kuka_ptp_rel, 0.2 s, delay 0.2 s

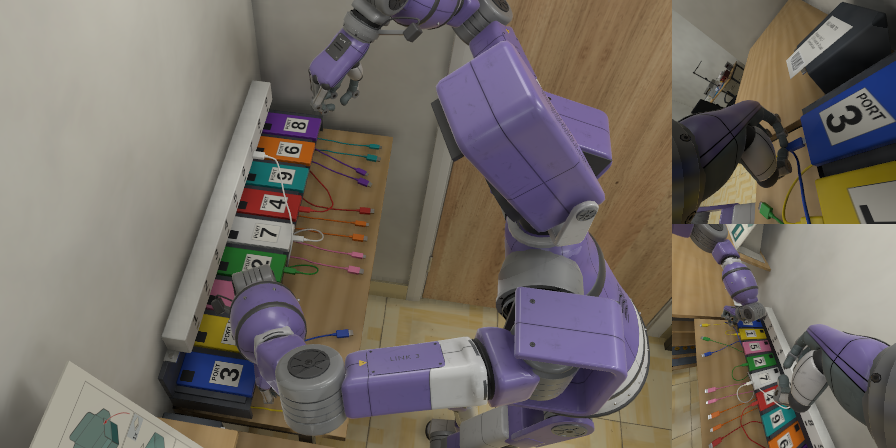R joints 123 71 -67 114 109 -84 5, 398 -225 1264, -1 0 -100, 70 71 -1, 4, tips 18 33 107, 18 61 108, 6 44 74, -10 40 66. L joints 106 22 -116 83 93 -102 162, 438 167 910, -20 -5 -98, 26 -97 0, 0, tips 16 -38 107, 22 -52 108, 7 -45 63, -10 -43 56. Torso joints 488. Base. Camera 256 595 2078, 10 -57 -82, -98 -17 0

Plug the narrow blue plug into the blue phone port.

R: GRIP(4.2)
L: PTP_REL {A1 0.07, A2 0.12, A3 0.01, A4 0.02, A5 -0.02, A6 -0.05, A7 -0.13}
